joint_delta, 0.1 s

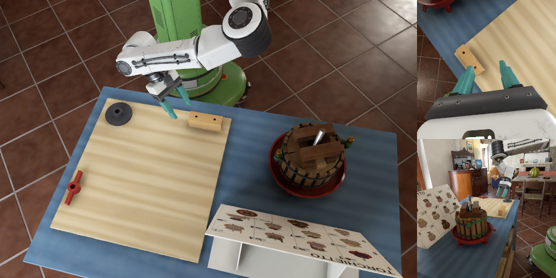R joints 36 84 113 104 -62 -99 28, 470 -386 146, 54 7 -84, 13 -99 -1, 56. Torso joints 486. Base. Camera 999 -658 1014, -39 27 -88, 65 76 -5

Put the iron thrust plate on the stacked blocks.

R579480500471528498522500 B500500500
